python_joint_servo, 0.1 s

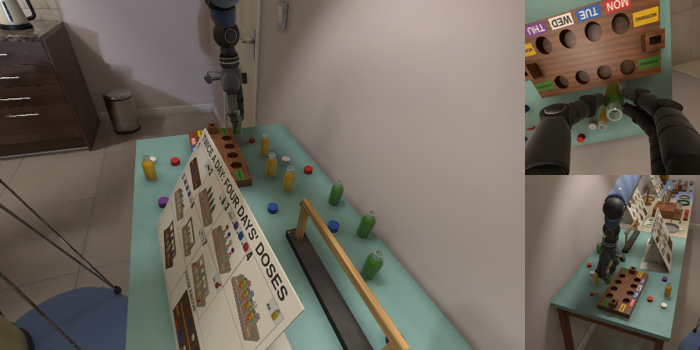R joints 98 13 -114 92 -71 2 116, 792 13 134, 7 -7 -100, 62 78 -1, 25, tips 0 -24 176, 15 22 177, -15 25 178. Torso joints 758. Camera 337 -680 543, 51 59 -62, 79 -62 6
arm.servo_j([1.717, 0.235, -1.989, 1.608, -1.238, 0.038, 2.031])
arm.gripper.move(0.025)
arm.move_thumb(0.000, -0.024, 0.176)
arm.move_index(0.015, 0.022, 0.177)
arm.move_middle(-0.015, 0.025, 0.178)
torso.move(0.758)

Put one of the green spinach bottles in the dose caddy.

arm.servo_j([1.716, 0.164, -2.021, 1.578, -1.204, 0.054, 2.096])
arm.gripper.move(0.010)
arm.move_thumb(0.000, -0.010, 0.171)
arm.move_index(0.015, 0.013, 0.174)
arm.move_middle(-0.015, 0.011, 0.174)
